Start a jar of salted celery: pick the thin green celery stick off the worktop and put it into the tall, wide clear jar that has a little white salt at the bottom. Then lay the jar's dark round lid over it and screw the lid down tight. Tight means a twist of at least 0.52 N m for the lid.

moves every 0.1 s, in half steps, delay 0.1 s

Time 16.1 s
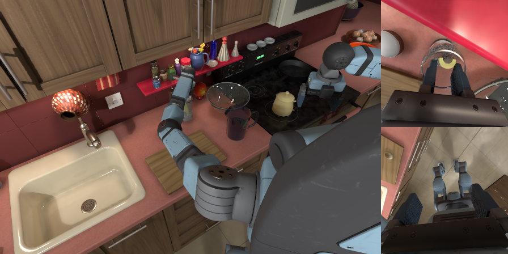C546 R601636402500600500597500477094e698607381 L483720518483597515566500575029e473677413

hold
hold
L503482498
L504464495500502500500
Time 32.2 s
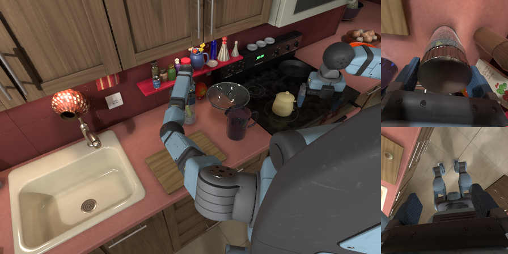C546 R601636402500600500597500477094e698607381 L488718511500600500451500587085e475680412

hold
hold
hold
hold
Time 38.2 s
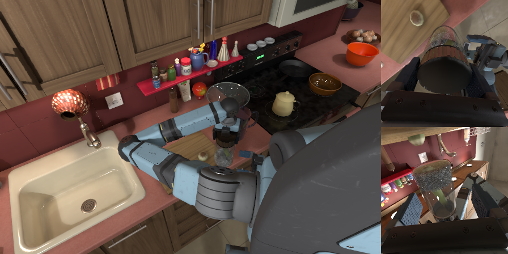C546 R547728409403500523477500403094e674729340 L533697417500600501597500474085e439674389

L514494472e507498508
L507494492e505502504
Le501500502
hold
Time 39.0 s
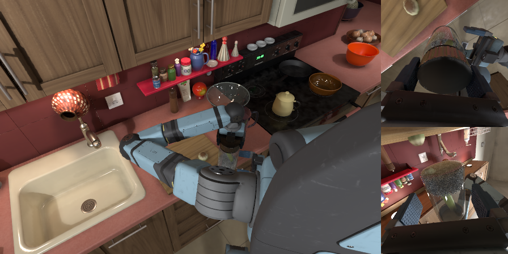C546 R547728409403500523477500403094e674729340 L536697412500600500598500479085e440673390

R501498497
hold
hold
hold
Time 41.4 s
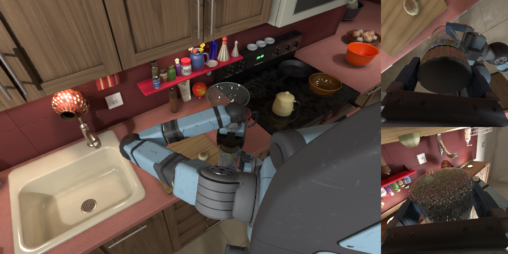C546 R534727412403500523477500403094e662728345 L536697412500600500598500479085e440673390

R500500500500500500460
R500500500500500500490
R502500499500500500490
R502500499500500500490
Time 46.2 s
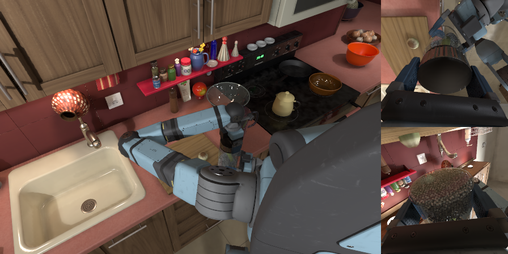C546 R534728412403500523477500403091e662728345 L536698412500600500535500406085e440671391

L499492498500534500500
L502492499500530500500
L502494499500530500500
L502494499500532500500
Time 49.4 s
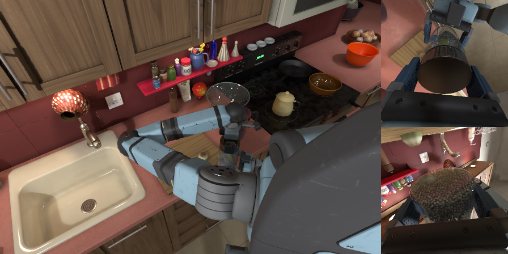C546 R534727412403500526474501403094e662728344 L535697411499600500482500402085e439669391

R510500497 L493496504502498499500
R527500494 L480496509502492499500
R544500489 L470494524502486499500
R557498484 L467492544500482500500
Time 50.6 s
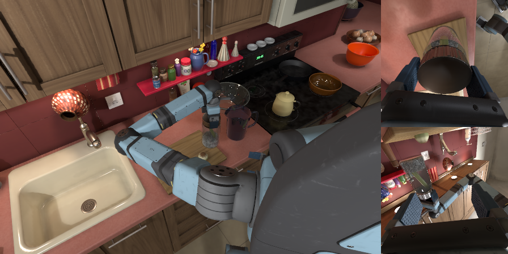C546 R558727407403500525475501403094e683729335 L517698451500600500518500402085e437666390

L456500596501478502500
L457498598500478500500e526494529
L455500599502478499500
L456502596503478501500
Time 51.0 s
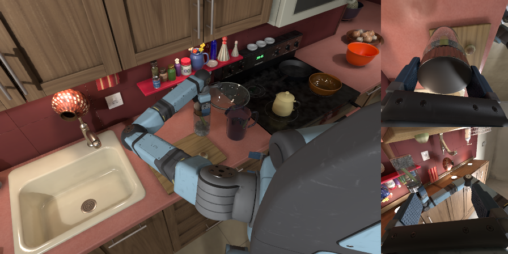C546 R558727407403500525475501403094e683729335 L507700473500600499534499406085e442666396

L456506594503478501500
L458514593503480501500
L461526589503480501500
L462534583503478501500
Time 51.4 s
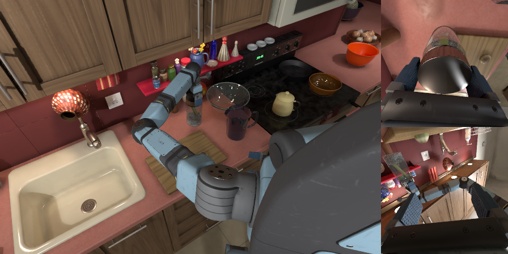C546 R558727407403500525475501403094e683729335 L496704494500600500549500413085e451667403

L466538574500480500500
L473536559500484500500
L483530539503490501500
L491524521
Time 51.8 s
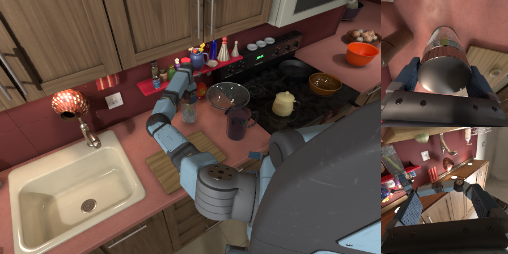C546 R558727407403500525475501403094e683729335 L489714509500600499561499421085e463668411

L499516510503498501500
L501510502
L502504499500500500500
L502498499
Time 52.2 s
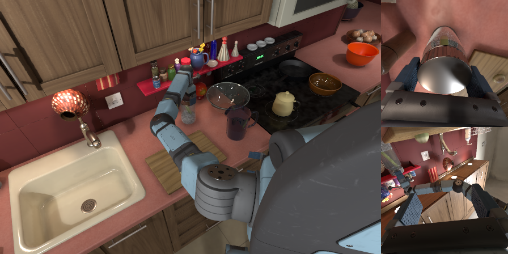C546 R558727407403500525475501403094e683729335 L488718511500600501562500422085e467669413

hold
hold
hold
L500494500
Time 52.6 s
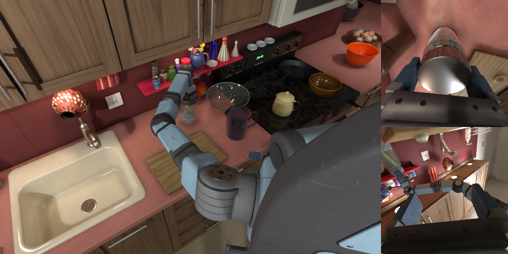C546 R558727407403500525475501403094e683729335 L488718511500600500562500422085e467669413

hold
hold
hold
L502498499500500500510
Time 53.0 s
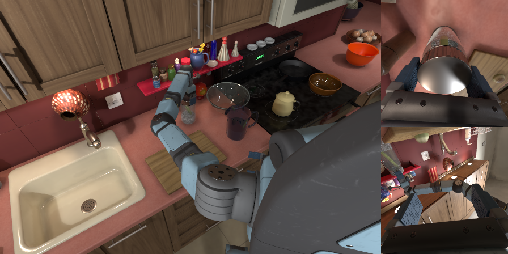C546 R558727407403500525475501403094e683729335 L488718511500600500562500422085e468669413

hold
hold
hold
L499498498
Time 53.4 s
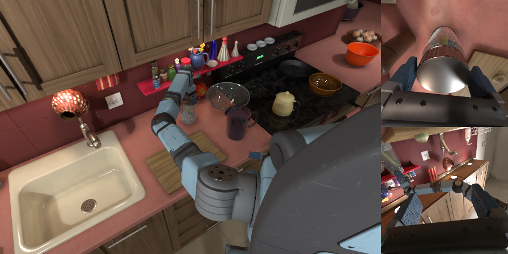C546 R558727406403500525475501403094e683729335 L489718511500600500562500422094e468669413

L499484498
L502464495
L510450485
L520446470
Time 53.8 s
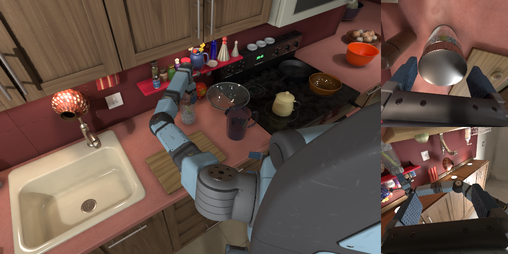C546 R558727407403500525475501403094e683729335 L489713510500600500562500422094e466668413

L530450451
L539456434
L546464426
L546470423
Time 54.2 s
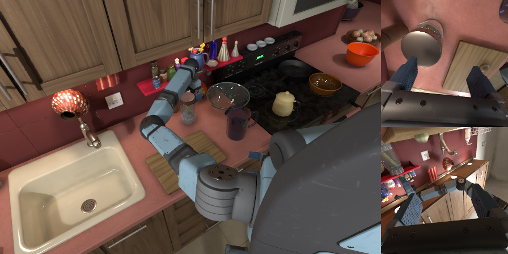C546 R558727407403500525475501403094e683729335 L496702498500600501562501422094e458667408

L541476433
L531482450e477494483
L516492475e489494493
L505500493
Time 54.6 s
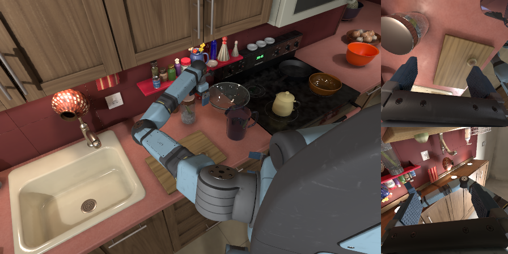C546 R558727406403500525475501403094e683729335 L504697486500600501562501422094e451667403

L502502499
hold
hold
hold
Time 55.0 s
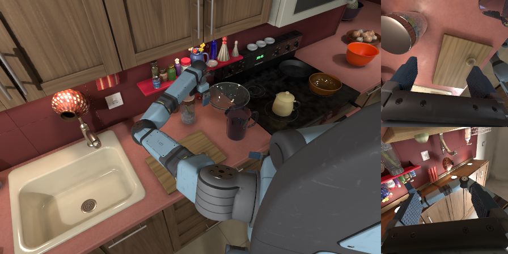C546 R558727407403500525475501403094e683729334 L504697485500600500562500422094e450667403

hold
hold
hold
hold
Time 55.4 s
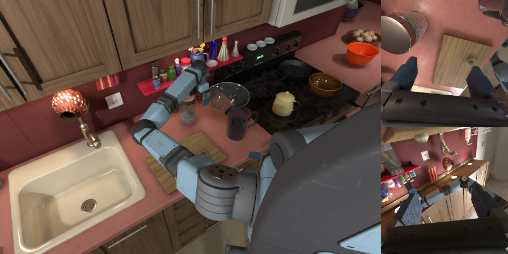C546 R558727407403500525475501403094e683729334 L504697485500600500562500422094e450667403

hold
hold
hold
hold
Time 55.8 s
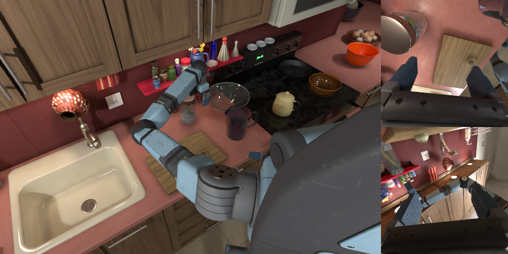C546 R558727407403500525475501403094e683729334 L504697485500600500562500422094e450667403

hold
hold
hold
hold
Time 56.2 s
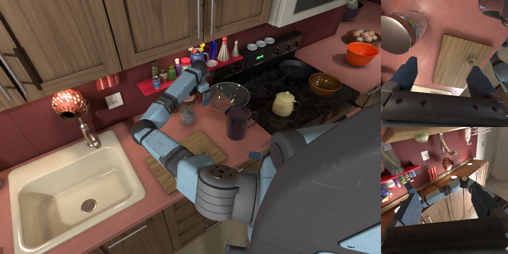C546 R558727407403500525475501403094e683729334 L504697485500600500562500422094e450667403

done
